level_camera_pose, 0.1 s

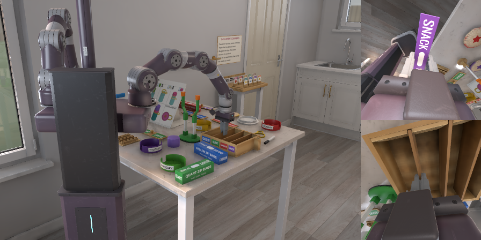R 243 611 1622, 0 100 0, 69 0 -72, 5. L -558 485 1616, -1 100 -1, 51 1 86, 33. Base. Camera 1555, 0 32 95, 100 0 0
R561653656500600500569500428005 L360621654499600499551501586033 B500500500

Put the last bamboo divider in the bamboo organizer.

R561653656500600500569500428000 L360621654500600499551501586030
